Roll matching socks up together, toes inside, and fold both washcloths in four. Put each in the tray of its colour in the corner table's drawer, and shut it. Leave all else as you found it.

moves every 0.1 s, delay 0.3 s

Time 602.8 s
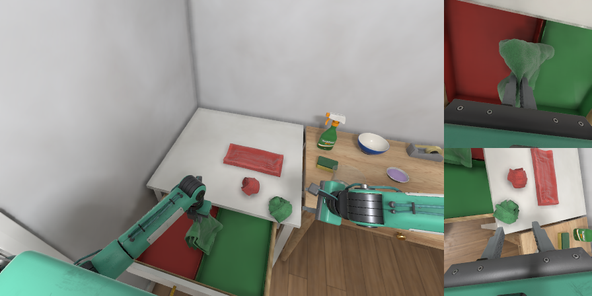C544 R568647344479578559525446580050e645555266 L474698354501600500595499470008e412648284 E516544

Le513506493
L500499500e521509487
Le525510485
Le520507489
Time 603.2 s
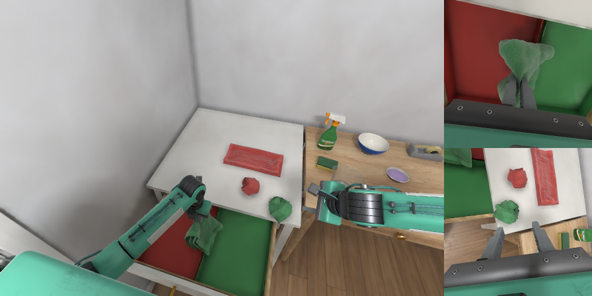C544 R568647344479578559525446580050e645555266 L474699354501600500595499470008e413648284 E516544

hold
L499499499
hold
hold
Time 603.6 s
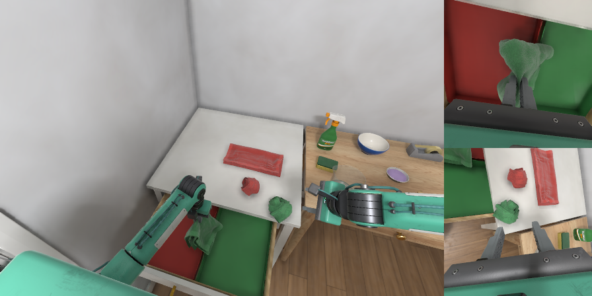C544 R568647344479578559525446580050e645555266 L474699354501600500595499470008e421652278 E516544

hold
hold
L498496500
L497493500
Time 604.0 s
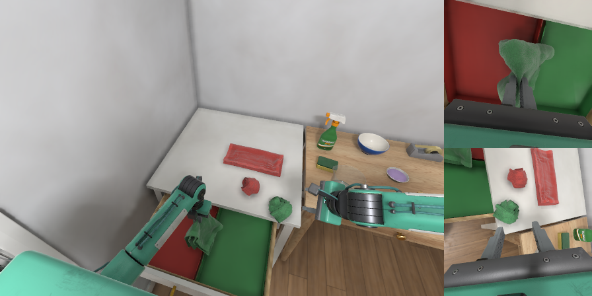C544 R568647344479578559525446580050e645555266 L474699354501600500595499470008e422652277 E516544

L496489500500500501500
L495487500
L494483501
L492481502
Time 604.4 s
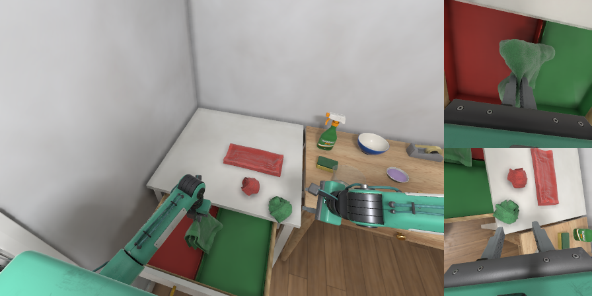C544 R568647344479578559525446580050e645555266 L473697354501600500595499470008e421652277 E516544

L488485503501500501500
L484491504501500502500
L482499504501500503500
L483506504501500504500
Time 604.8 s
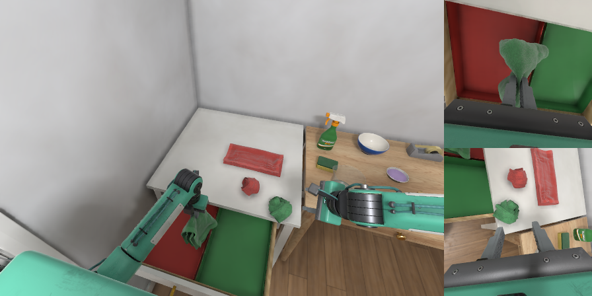C544 R568647344479578559525446580050e645555266 L471690355500600500595500470008e420651279 E516544

L490513502501500504500
L499517499501500503500
L503517498501500503500
L504514498
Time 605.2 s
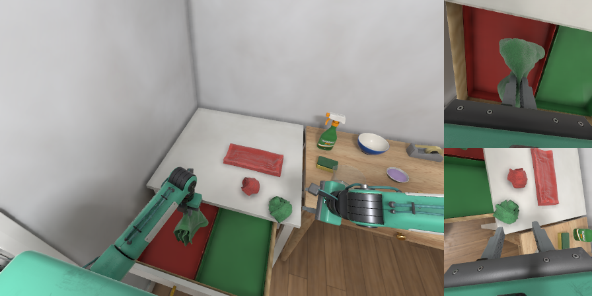C544 R568647344479578559525446580050e645555266 L464691357495600501595505470008e416650280 E516544

L503510499501500502500
L501507499
L500503499
hold
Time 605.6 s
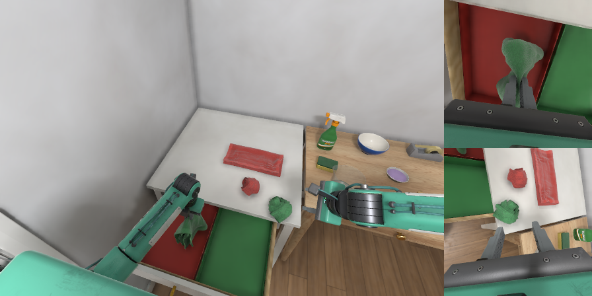C544 R568647344479578559525446580050e645555266 L465698356492600502595508470008e417651279 E516544

hold
hold
hold
hold
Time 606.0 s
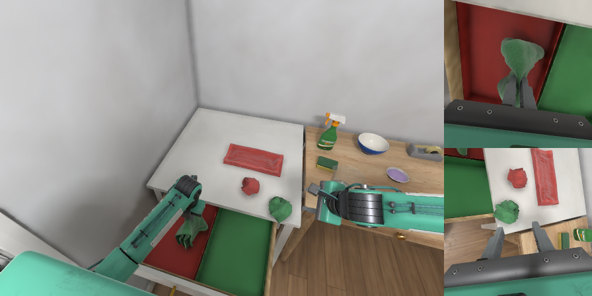C544 R568647344479578559525446580050e645555266 L465699356491600503595509470008e417651279 E516544

hold
hold
hold
hold
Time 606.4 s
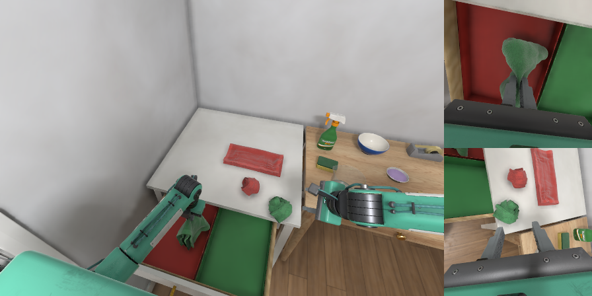C544 R568647344479578559525446580050e645555266 L465699356491600503595509470008e417651279 E516544

hold
hold
hold
hold
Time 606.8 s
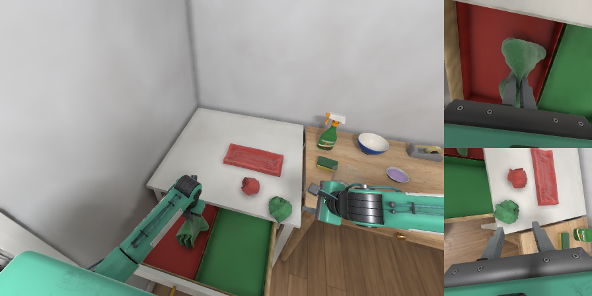C544 R568647344479578559525446580050e645555266 L465699356491600503595509470008e417651279 E516544

hold
hold
hold
hold
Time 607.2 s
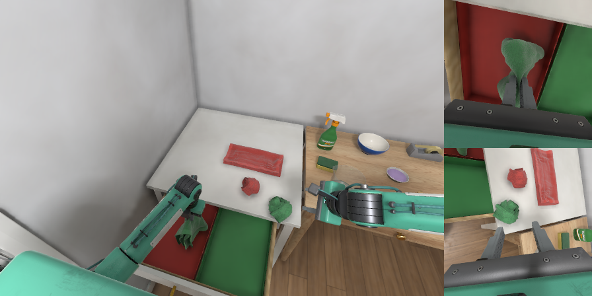C544 R568647344479578559525446580050e645555266 L465699356491600503595509470008e417651279 E516544

hold
hold
hold
hold
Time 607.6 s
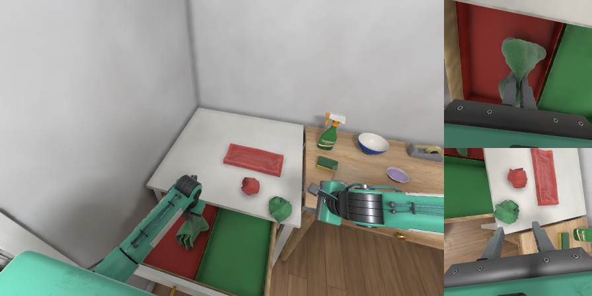C544 R568647344479578559525446580050e645555266 L465699356491600503595509470008e417651279 E516544

hold
hold
hold
hold
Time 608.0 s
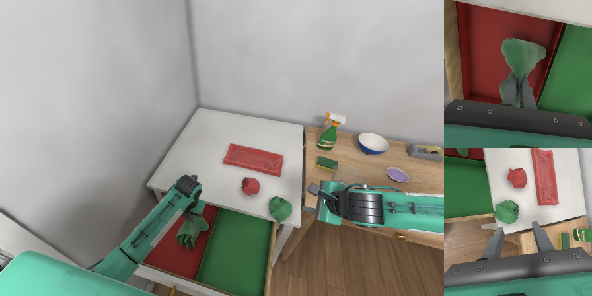C544 R568647344479578559525446580050e645555266 L465699356491600503595509470008e417651279 E516544

hold
hold
hold
hold
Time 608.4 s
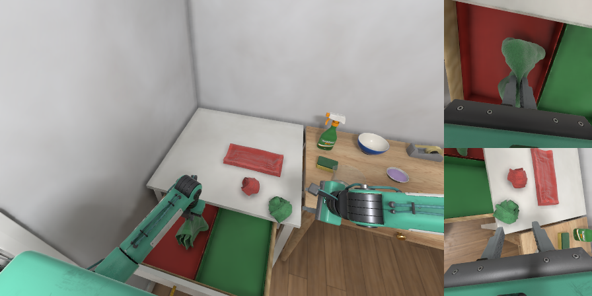C544 R568647344479578559525446580050e645555266 L465699356491600503595509470008e417651279 E516544

hold
hold
hold
hold
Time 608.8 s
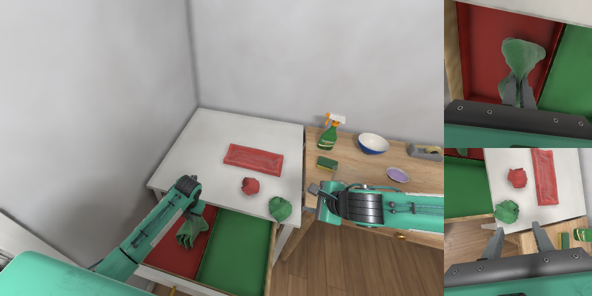C544 R568647344479578559525446580050e645555266 L465699356491600503595509470008e417651279 E516544

hold
hold
hold
hold
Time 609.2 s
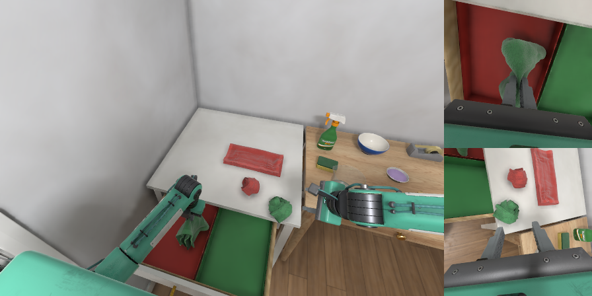C544 R568647344479578559525446580050e645555266 L465699356491600503595509470008e417651279 E516544

L501499499
L505502498501500502500
L511505496502500505500
L518508494502500507500
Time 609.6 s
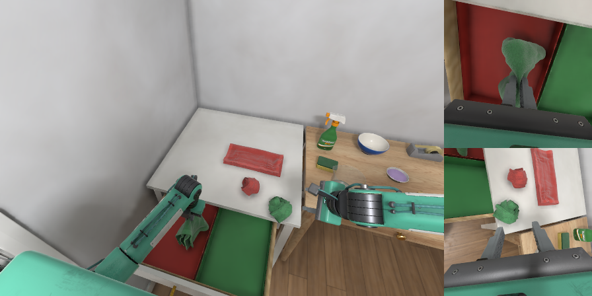C544 R568647344479578559525446580050e645555266 L465699356491600503595509470008e417651279 E516544

L524509492503500508500
L527508491503500508500
L529507490503500507500
L529506491502500507500
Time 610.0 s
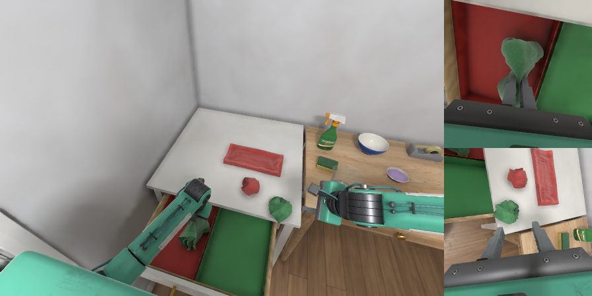C544 R568647344479578559525446580050e645555266 L471702355484599505594517470008e421651279 E516544

L528505491502500506500
L528507491502500505500
L527510491501500504500
L526513492501500503500
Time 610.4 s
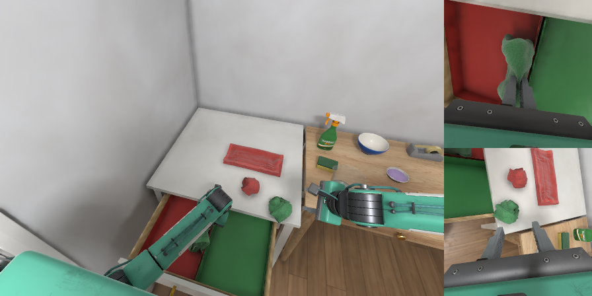C544 R568647344479578559525446580050e645555266 L483706351474596508592528471008e431653280 E516544

L526515492501500503500
L526515491501500503500
L526515492501500502500
L524518492
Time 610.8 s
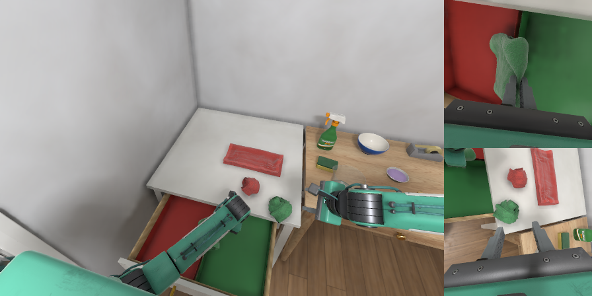C544 R568647344479578559525446580050e645555266 L495711347468594510590533472008e442653280 E516544

L523520492
L523520493
L523520493501500500500
L523520492
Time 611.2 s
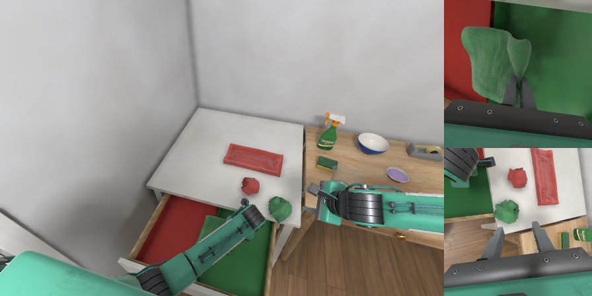C544 R568647344479578559525446580050e645555266 L506719344466593510589536472008e452652280 E516544

L522519492e522491510
L518515494e516491515
L512511496e510492515
L505505498
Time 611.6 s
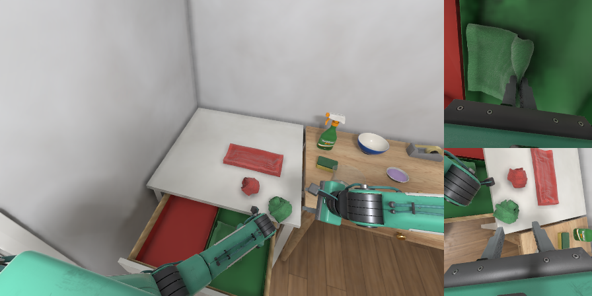C544 R568647344479578559525446580050e645555266 L516728340465593511589536473008e463649281 E516544

L501500499
hold
L499499499
L499500500500500500518
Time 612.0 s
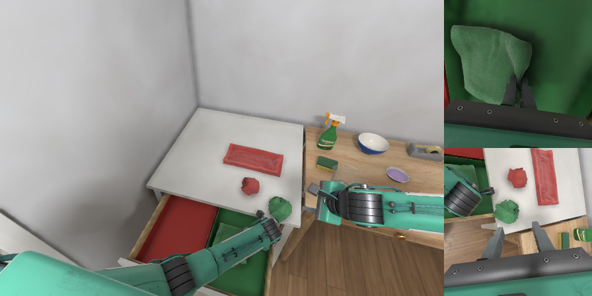C544 R568647344479578559525446580050e644555266 L521732339465593511589536473008e467646286 E516544

hold
L499499499
hold
hold
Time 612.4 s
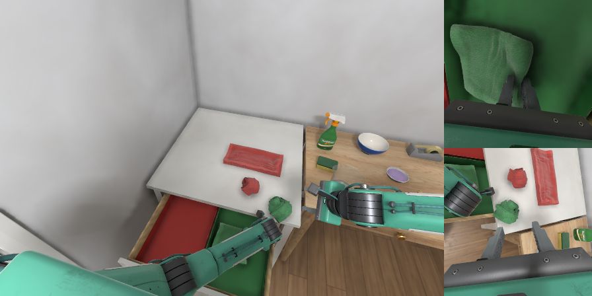C544 R568647344479578559525446580050e644555266 L521732339466593511589536473025e467646286 E516544

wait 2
L500498499499500499500
L502497499499500497500
L503497499499500495500
L504496498498500494500
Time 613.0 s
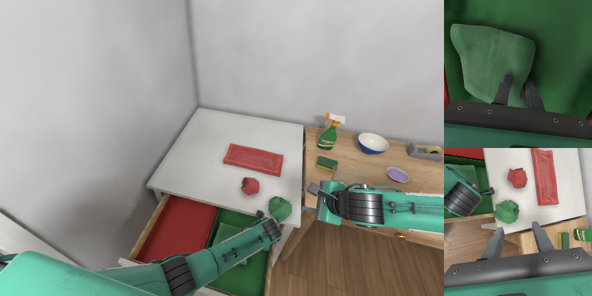C544 R568647344479578559525446580050e644555266 L521732339465593511589536473026e467646286 E516544

L506493497498500493500
L509491496498500492500
L509487496497500491500
L509482497497500491500
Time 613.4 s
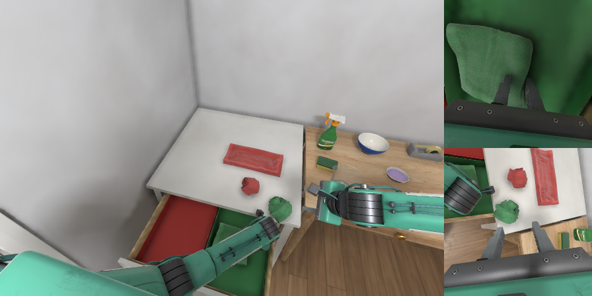C544 R568647344479578559525446580050e644555266 L522731339471595509591530472026e465647285 E516544

L506476497498500491500
L502472498498500492500
L496471500498500494500
L492472502498500495500
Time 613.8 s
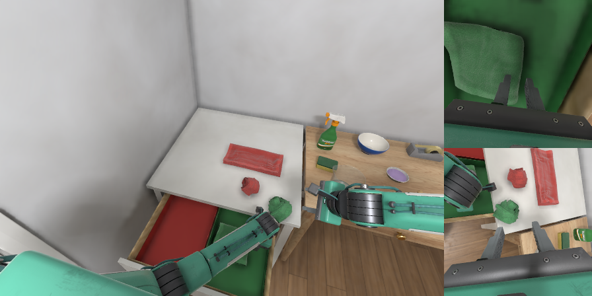C544 R568647344479578559525446580050e644555266 L526726337483598505594517471026e462649283 E516544

L488473502498500495500
L488473502498500495500
L486473504499500496500
L485475504499500496500
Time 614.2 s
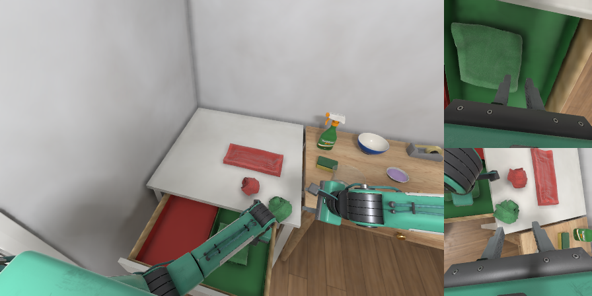C544 R568647344479578559525446580050e645555266 L526714338493600502595507471026e456651281 E516544

L482478504499500497500
L479481505499500498500e482500505
L476482506499500498500
L475482507499500498500
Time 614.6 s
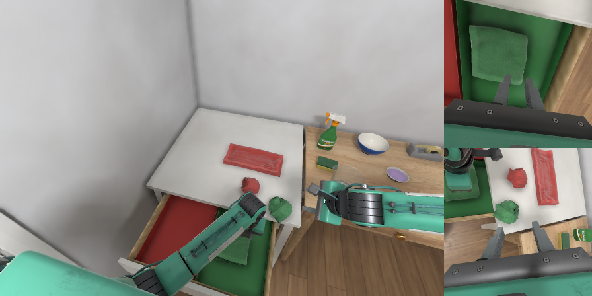C544 R568647344479578559525446580050e645555266 L520703339500600500596500470026e449652280 E516544

L476483507499500498500
L477483506499500498500
L479485505500500498500
L482488504500500498500
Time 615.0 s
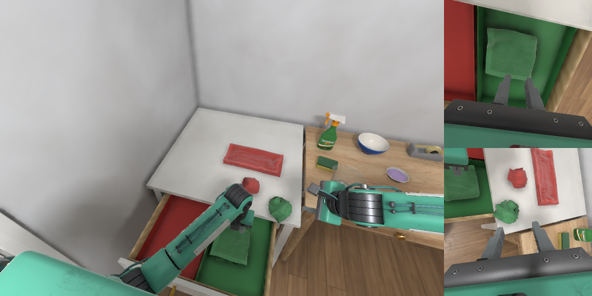C544 R568647344479578559525446580050e645555266 L511695342503600499595497470026e441652281 E516544

L487491503
L490493502
hold
hold
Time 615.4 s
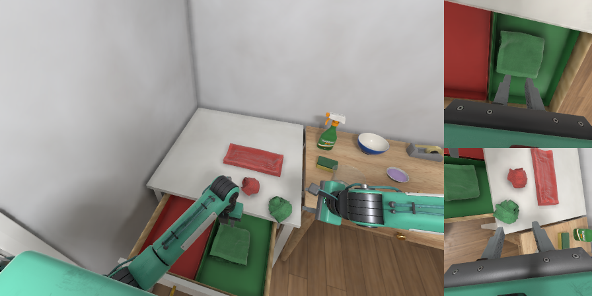C544 R568647344479578559525446580050e645555266 L503689345506600498595493470026e435652281 E516544

hold
L499499500
L497499500 B500500499
L496499499 B500500497
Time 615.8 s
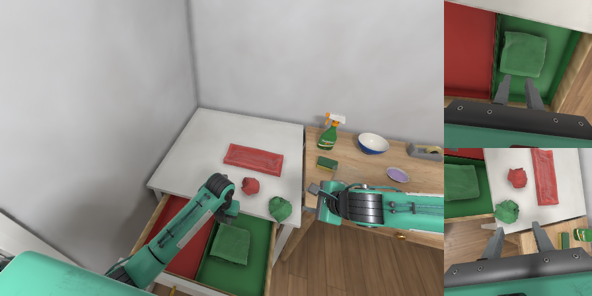C544 R568647344479578559525446580050e645555266 L500687345507600498595493470026e433652282 E516544

L495499499500499500500 B500500495
L494499499500498500500 B500500493
L492499500500498499500 B500500492
L490499500500498499500 B500500491
L489500500500498500500 B500500489
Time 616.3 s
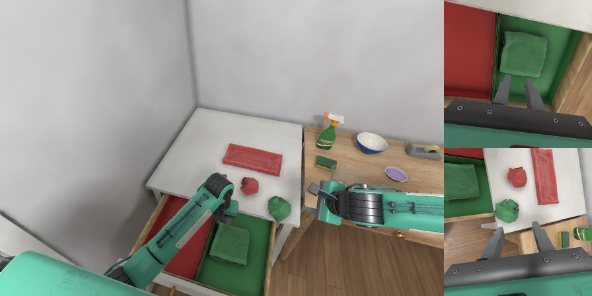C544 R568647344479578559525446580050e645555266 L499687345506600498595493471026e433652281 E516544

L488500499500497500500 B500500488
L487500499500497500500 B500500486
L485499499500497500500 B500500485
L485499499500497500500 B500500483
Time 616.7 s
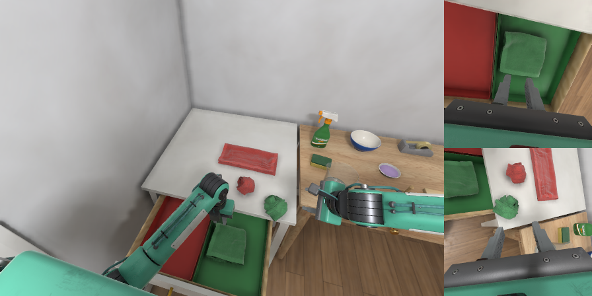C544 R568647344479578559525446580050e645555266 L496687346507600498596493474026e430652280 E516544

L483500498500496500500 B500500482
L482500498500496500500 B500500481
L481499498500496500500 B500500481
L481499498500496500500 B500500479
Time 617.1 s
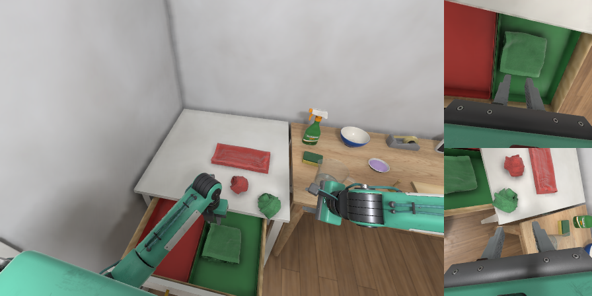C544 R568647344479578559525446580050e645555266 L490687346507600499597493478026e427653278 E516544

L480500497500496500500 B500500478
L480500497500495500500 B500500477
L479500496500495500500 B500500477
L478499496500495500500 B500500477
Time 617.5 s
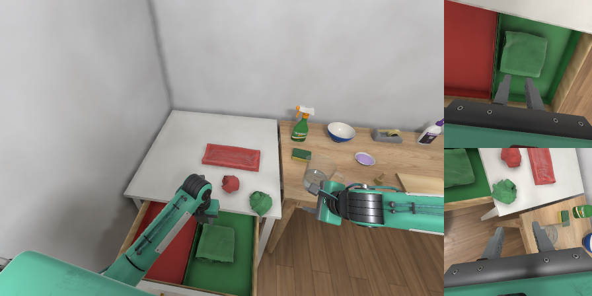C544 R568647344479578559525446580050e645555266 L482687345507600499598493484026e422653275 E516544

L477499496500495500500 B500500476
L478500495500495500500 B500500475
L478500494500495500500 B500500475
L478500494500495500500 B500500475
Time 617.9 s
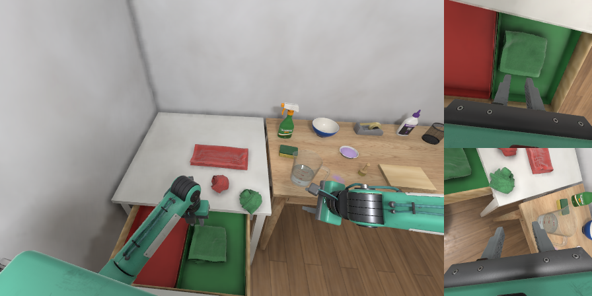C544 R568647344479578559525446580050e645555266 L474687344508600500599492491026e417652271 E516544

L478499494500495500500 B500500475
L478499494500495500500 B500500475
L478500493500495501500 B500500475
L478500492500495501500 B500500475
